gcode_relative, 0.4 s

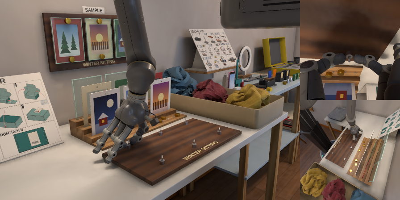R 509 6 28, 26 -2 -97, 21 98 4, 17, tips 0 -22 158, 30 110 168, 0 18 160, -30 111 168. Camera 16 666 401, 50 -83 -25, -86 -51 -3

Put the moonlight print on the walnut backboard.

G91 G1 X-0.6 Y-3.1 Z34.0 A1.1 B0.1 C-4.5 S65.9
M100 (thumb) 0.0 -30.3 17.0
M100 (index) 0.0 6.1 -4.9
M100 (middle) 0.0 27.4 16.1
M100 (ring) 0.0 5.3 -4.8
